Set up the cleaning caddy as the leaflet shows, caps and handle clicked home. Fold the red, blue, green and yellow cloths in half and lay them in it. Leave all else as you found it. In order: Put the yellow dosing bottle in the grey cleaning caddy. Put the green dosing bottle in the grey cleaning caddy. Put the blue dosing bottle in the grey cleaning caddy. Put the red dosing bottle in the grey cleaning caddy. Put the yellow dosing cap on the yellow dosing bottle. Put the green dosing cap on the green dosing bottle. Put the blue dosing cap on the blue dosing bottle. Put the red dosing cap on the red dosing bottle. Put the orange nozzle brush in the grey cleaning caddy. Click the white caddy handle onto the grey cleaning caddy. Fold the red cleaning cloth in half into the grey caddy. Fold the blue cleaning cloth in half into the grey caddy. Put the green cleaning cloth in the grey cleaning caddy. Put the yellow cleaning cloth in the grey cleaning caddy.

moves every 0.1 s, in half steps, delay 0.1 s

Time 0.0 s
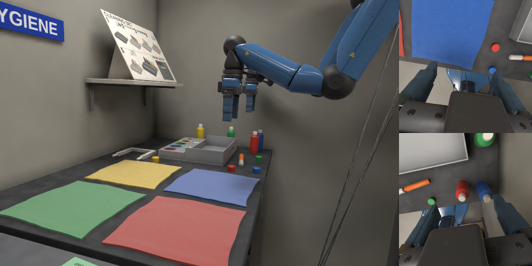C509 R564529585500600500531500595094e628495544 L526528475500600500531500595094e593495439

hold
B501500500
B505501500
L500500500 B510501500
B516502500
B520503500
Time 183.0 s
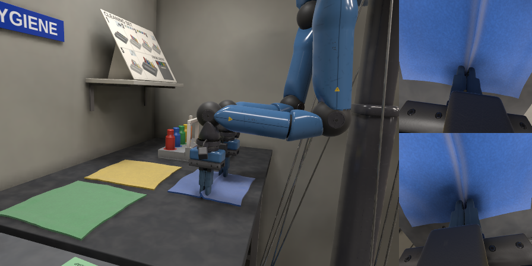C509 R524580483500600500407500536006e593518522 L507580440499600500593500464005e586518426

hold
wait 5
R502498500 L500496500
R502490500 L500488500
R500478500 L500478500
R500466502 L500466500
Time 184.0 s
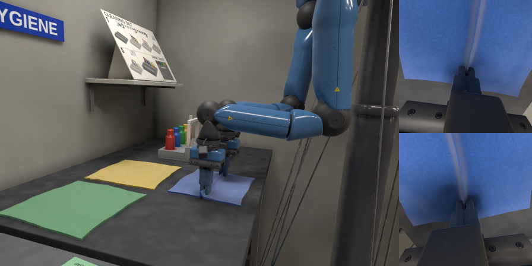C509 R524577483500600500407500536004e594518523 L507577440499600500593500463004e586518426

R500456502 L500456500
R500452500 L500452500500502500500
R500450500 L500450500
R500450500500502500500 L498450500
R498448502 L498450502500500500500
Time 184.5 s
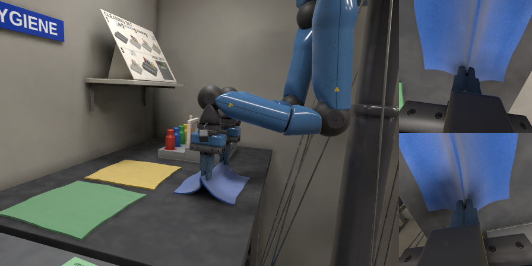C509 R524566483499600500407499537004e593518522 L507565440499600500593501463004e585518426

R497448504502500502500 L498448502502500502500
R495448505504500503500 L495448505501500504500
R492448509503500505500 L492448509501500504500
R481448517506498511500 L483448517504498511500
R469450527509496520500 L473448526509496520500
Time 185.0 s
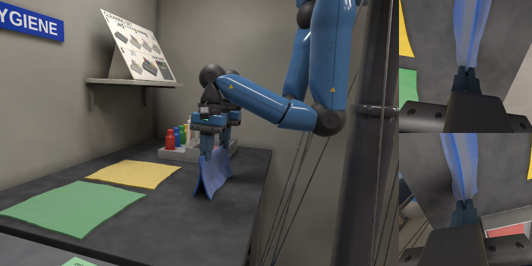C509 R522551485495600502407495537004e591517521 L505551441495600501593505463004e582519426

R462452534510496524500 L469452531510496524500
R459454540510496526500 L466454535510496526500
R462456547508496526500 L469456544510496526500
R467460555508496524500 L471460552508496524500
R472466562509496522500 L478466561507496521500
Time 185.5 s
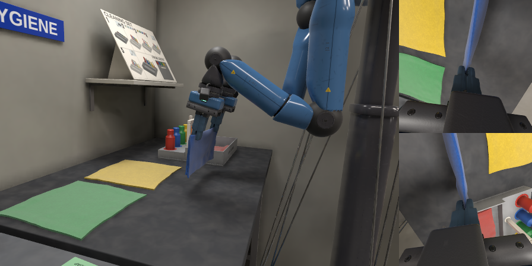C509 R511537497472595509410470532004e592517523 L496537453471595509590530468004e580519426

R477472569509496518500 L483472568507496519500
R485480577506496513500 L492478574506498513500
R495488580503498509500 L499486579505498507500
R503494584 L503494584
R507498584502500500500 L507500584500500500500
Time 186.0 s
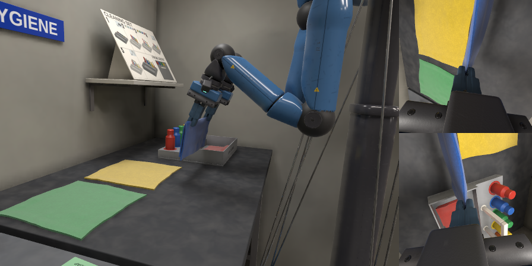C509 R508532518462592512413460528004e597519528 L494532474461591512587540472004e573519428

R507500584 L507500584
R506500586 L507500584
R506500586500500498500 L509500584
R507500584 L509500584500500498500
R507500584 L507500584
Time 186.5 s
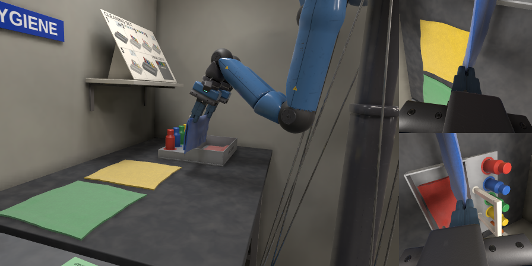C509 R509532539463592511412462528004e600519531 L495532495462592511587540472004e564518439

R509500584 L507500584
R508498586500502500500 L509500584
R506498586 L509500584502502498500
R507500584 L509500584
R507502582502500498500 L507500584500500498500
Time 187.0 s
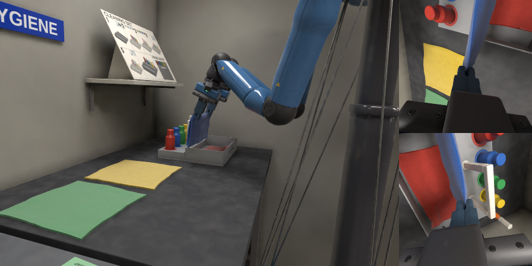C509 R511533563464593511412462528004e597518534 L497533519464592512588538471004e557514454

R507504580 L507504580
R508508576500500498500 L508508574500500498500
R506512564499500496500 L508512562499500496500
R506512550 L506512550
R505510531500500498500 L503510533500500498500
